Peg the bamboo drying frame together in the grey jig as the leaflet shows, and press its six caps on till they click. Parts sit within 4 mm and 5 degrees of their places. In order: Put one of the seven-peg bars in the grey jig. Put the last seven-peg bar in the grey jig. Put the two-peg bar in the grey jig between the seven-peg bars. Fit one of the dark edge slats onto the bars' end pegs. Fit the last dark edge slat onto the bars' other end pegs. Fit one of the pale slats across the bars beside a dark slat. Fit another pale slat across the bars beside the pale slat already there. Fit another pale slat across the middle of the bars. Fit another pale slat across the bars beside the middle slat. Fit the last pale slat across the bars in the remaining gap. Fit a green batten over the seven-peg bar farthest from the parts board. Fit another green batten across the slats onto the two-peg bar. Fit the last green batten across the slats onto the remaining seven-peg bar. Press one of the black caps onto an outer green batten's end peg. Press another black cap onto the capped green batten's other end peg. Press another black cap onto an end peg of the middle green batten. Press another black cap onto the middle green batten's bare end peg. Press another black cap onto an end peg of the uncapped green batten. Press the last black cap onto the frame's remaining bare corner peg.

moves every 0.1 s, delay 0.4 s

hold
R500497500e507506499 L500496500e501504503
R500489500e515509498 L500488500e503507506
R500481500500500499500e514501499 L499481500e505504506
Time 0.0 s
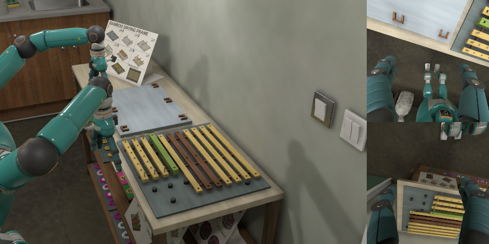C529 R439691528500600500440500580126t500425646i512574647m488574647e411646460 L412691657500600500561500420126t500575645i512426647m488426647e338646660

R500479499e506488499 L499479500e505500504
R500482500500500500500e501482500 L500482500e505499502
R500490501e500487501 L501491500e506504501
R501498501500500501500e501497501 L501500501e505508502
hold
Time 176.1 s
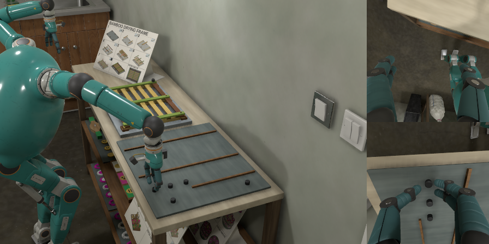C529 R473732546498600503462497593026t500478645i512520646m488521646e412654580 L321696805500600500558500419126t500575645i512426647m488426647e250658797

R499504500
R500506501
R500507501
R500508500
R500508499
R500505500
hold
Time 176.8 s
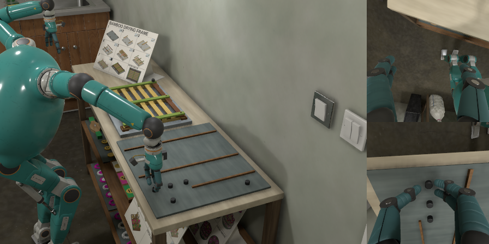C529 R473735546498600503462497593026t500478645i512520646m488521646e412654580 L321696805500600500558500419126t500575645i512426647m488426647e250658797

hold
hold
Rt500504500i500496500m500496500
hold
Rt500504500m500496500
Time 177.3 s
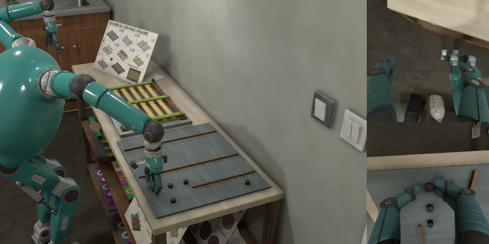C529 R473737546498600503462497593026t500478645i512520646m488521646e413655580 L321696805500600500558500419126t500575645i512426647m488426647e250658797

Rt500504500i500496500m500496500
Rt500504500m500496500
Rt500504500i500496500m500496500
Rt500504500i500496500m500496500
Rt500502500m500498500
Rt500501500i500501500m500499500
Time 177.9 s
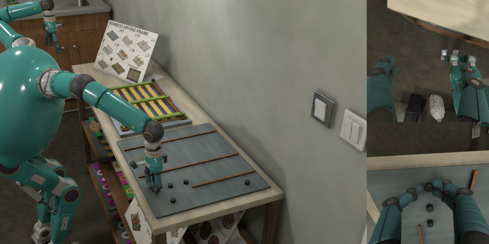C529 R473737546498600503462497593014t500484645i512515646m488515646e413655580 L321696805500600500558500419126t500575645i512426647m488426647e250658797

Rt500504498i500498499m500497498
Rt500508496i500495498m500494497
Rt500511495i500492497m500492496
R500497500m500492497
R500491500t500509497
R499481500
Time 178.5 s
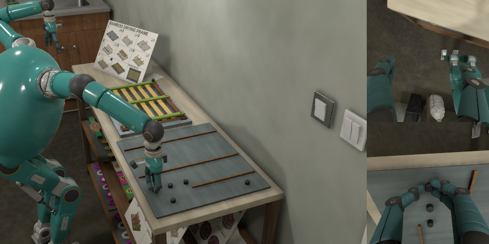C529 R473737546498600503462497593009t500487645i512513646m488513646e413655580 L321696805500600500558500419126t500575645i512426647m488426647e250658797

R499469500
R496464509m500493498
R491464524
R486472538
R482485547
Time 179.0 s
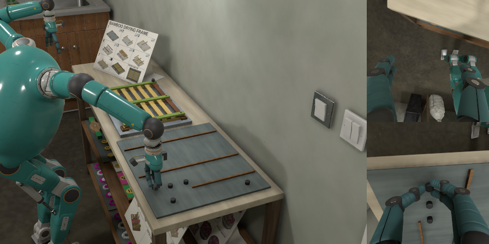C529 R472731546498600503462497593008t500488645i512512646m488512646e410653580 L321696805500600500558500419126t500575645i512426647m488426647e250658797

R481496552
R481500553
R480500553
R480500552
R481501549501500501500e485507492
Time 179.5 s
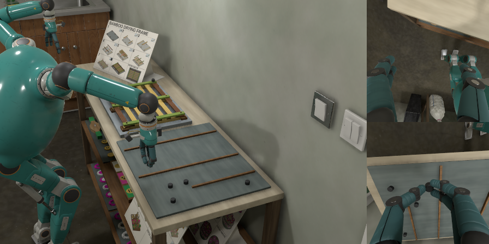C529 R465717566498600502462497593008t500488645i512512646m488512646e395641579 L321696805500600500558500419126t500575645i512426647m488426647e250658797

R484501543e487529480
R486500538e492532480
R485500541e498518490
R482500548e503504498
R481501552e507500502
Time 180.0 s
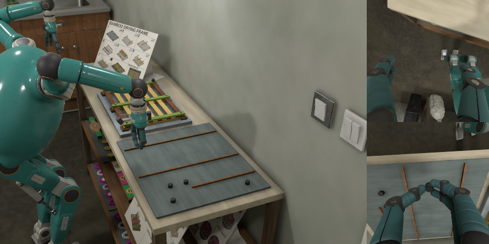C529 R455717593498600502462497593008t500488645i512512646m488512646e385642577 L321696805500600500558500419126t500575645i512426647m488426647e250658797

R481501552e512503501
R480501551e518505502
R481500552500500500500e524504503
R481500552
R481500552
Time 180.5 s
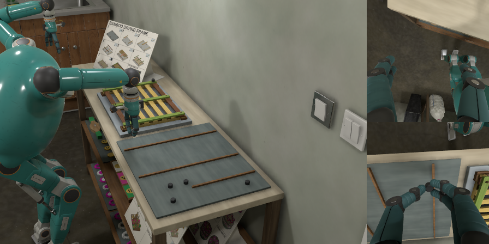C529 R446718619498600503462497593008t500488645i512512646m488512646e387646575 L321696805500600500558500419126t500575645i512426647m488426647e250658797

R481501551
R481501551
R481500551
R481500552
R482501552
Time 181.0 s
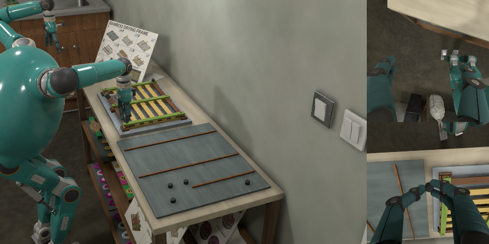C529 R436718648499600502462497593008t500488645i512512646m488512646e405649579 L321696805500600500558500419126t500575645i512426647m488426647e250658797

R482501552
R482500552
R481500553e543522569
R481500553e532513570
R481500553e522507570
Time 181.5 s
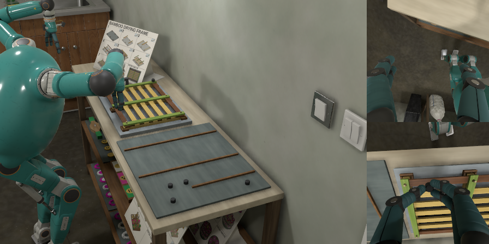C529 R426718673498600503462497593008t500488645i512512646m488512646e437661601 L321696805500600500558500419126t500575645i512426647m488426647e250658797

R481500552e513505570
R481500552501500500500
R481500552
R481500552
R481500553
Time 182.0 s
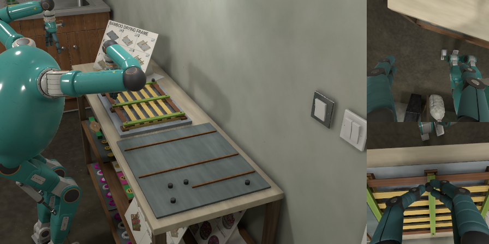C529 R416718702498600502463497593008t500488645i512512646m488512646e453669639 L321696805500600500558500419126t500575645i512426647m488426647e250658797

R481500552
R482504547
R485509539e486503536
R491512526e491503521
R496513512
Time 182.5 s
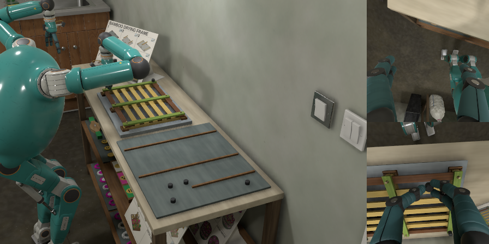C529 R406718731498600503463497593008t500488645i512512646m488512646e449671672 L321696805500600500558500419126t500575645i512426647m488426647e250658797

R499509503
R500504501
hold
hold
R499500498
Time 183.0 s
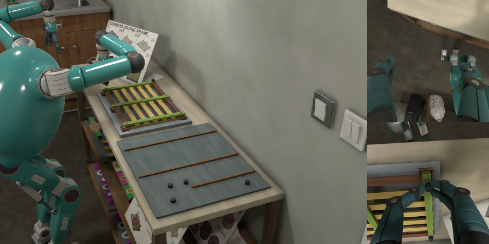C529 R400724746498600503463497593008t500488645i512512646m488512646e445673684 L321696805500600500558500419126t500575645i512426647m488426647e250658797

R498500496
R498500495
R498500495
R499502497
R499505499
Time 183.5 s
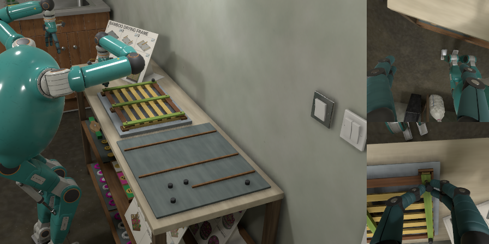C529 R400724745498600503463496593008t500488645i512512646m488512646e445673683 L321696805500600500558500419126t500575645i512426647m488426647e250658797

R500506500
R500506500
R500504500
hold
hold
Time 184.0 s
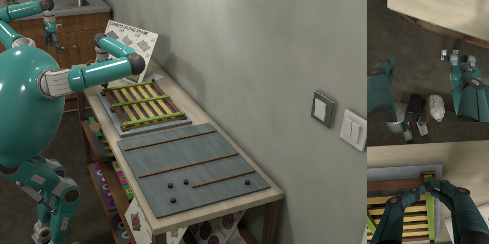C529 R399726744498600503463496593008t500488645i512512646m488512646e445674683 L321696805500600500558500419126t500575645i512426647m488426647e250658797

R500502500t500510496i500491496m500491497
R500503500t500513494i500489495m500489496
R500504500i500488495
R500505500t500514494m500489496
R500506500
R500508500
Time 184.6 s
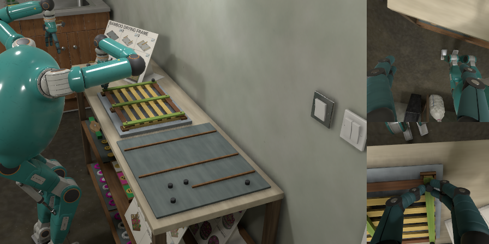C529 R399727744498600503463496593007t500488645i512512646m488512646e445675683 L321696805500600500558500419126t500575645i512426647m488426647e250658797

R500508500
R500508500
hold
hold
R500503500t500510496i500492498m500493498
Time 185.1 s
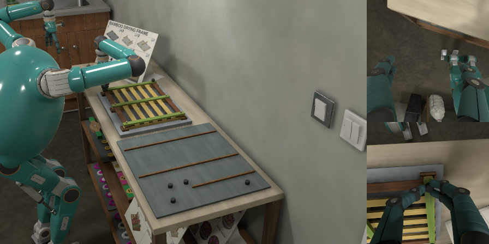C529 R399728744498600504463496593006t500488645i512511645m488511646e446676682 L321696805500600500558500419126t500575645i512426647m488426647e250658797

R499499500t500504498i500497499m500498499
R499499500t500499500i500501500m500501500
Rt500498500i500502500m500502500
Rt500497500i500503500m500502500
R500500500t500496500i500504500m500503500
Rt500494500i500507500m500507500
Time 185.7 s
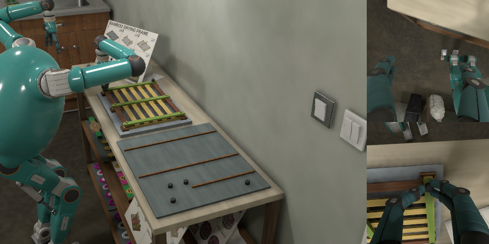C529 R399728744498600503463496593009t500486645i512513645m488513646e446675683 L321696805500600500558500419126t500575645i512426647m488426647e250658797

Rm500508500
Ri500503501m500505500
R500499499t500498500i500502501
R501495498
R502490495
R507486485
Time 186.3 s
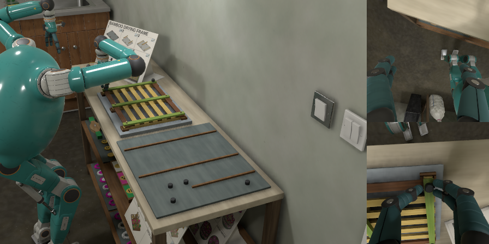C529 R399728744498600503463496593023t500480645i512520646m488520646e445675683 L321696805500600500558500419126t500575645i512426647m488426647e250658797

R512485474
R517490462
R521496454
R523499451e512495444
R522500451
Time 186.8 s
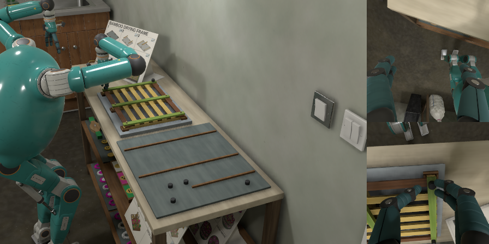C529 R401723739498600504463496593025t500478645i512521646m488521646e448673676 L321696805500600500558500419126t500575645i512426647m488426647e250658797

R522500451
R522500451
R522500451
R522500451
R522500452
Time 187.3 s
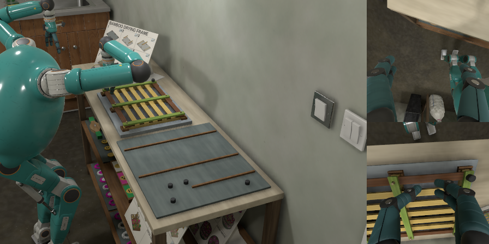C529 R412721714498600504463495593025t500478645i512521646m488521646e454671646 L321696805500600500558500419126t500575645i512426647m488426647e249658797

R522500452
R522500452499500500500
R522500451
R522500451
R522499452
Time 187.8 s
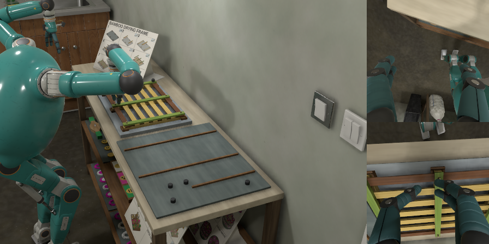C529 R425721688498600504463495593025t500478645i512521646m488521646e444665610 L321696805500600500558500419126t500575645i512426647m488426647e249658797

R522499452e451479469
R522500452e455484475
R522500452e459487481
R523500451
R523500451
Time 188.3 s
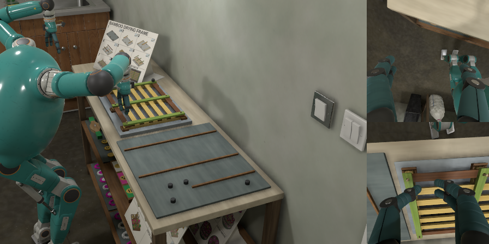C529 R437721661498600503463496593025t500478645i512521646m488521646e417652585 L321696805500600500558500419126t500575645i512426647m488426647e250658797

R523499452
R523499452
R523500452
R522500452e492502496
R523500452
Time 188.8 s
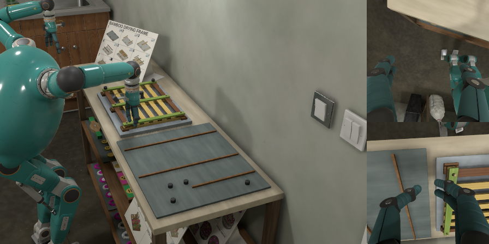C529 R449721634498600503463496593025t500478645i512521646m488521646e399646578 L321696805500600500558500419126t500575645i512426647m488426647e250658797

R523500451
R523500451
R523500451
R523500452
R523500452
